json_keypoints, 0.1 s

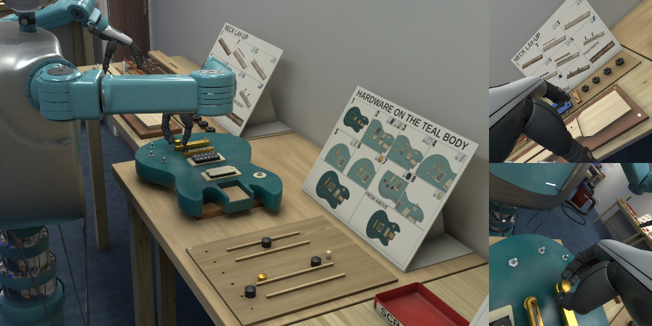R 422 -50 945, 0 -1 -100, -52 85 0, 21, tips 15 29 124, 24 65 125, 7 65 126. L 421 318 1048, 0 0 -100, -100 0 0, 96, tips 15 12 123, 21 -106 124, 4 -106 125. Base. Camera -294 -1509 1612, 49 77 -41, 85 -53 1
{"right": {"points": [421.8, -49.8, 1065.4, 432.6, -68.1, 945.5, 411.1, -32.7, 945.3], "thumb": [15.2, 28.8, 124.1], "index": [23.7, 65.3, 125.5], "middle": [6.6, 65.1, 125.5]}, "left": {"points": [420.2, 318.2, 1168.4, 362.6, 318.2, 1048.2, 478.6, 318.2, 1048.6], "thumb": [15.2, 12.0, 123.1], "index": [21.2, -105.7, 124.2], "middle": [4.1, -106.2, 125.3]}, "base": [0.0, 0.0, 0.000]}

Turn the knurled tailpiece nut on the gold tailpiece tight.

{"right": {"points": [421.2, -48.7, 1064.3, 439.0, -60.4, 944.4, 404.1, -38.0, 944.2], "thumb": [15.3, 28.6, 124.1], "middle": [6.6, 64.7, 125.6]}, "left": {"points": [420.0, 318.4, 1168.5, 362.3, 318.3, 1048.3, 478.3, 318.2, 1048.7]}}
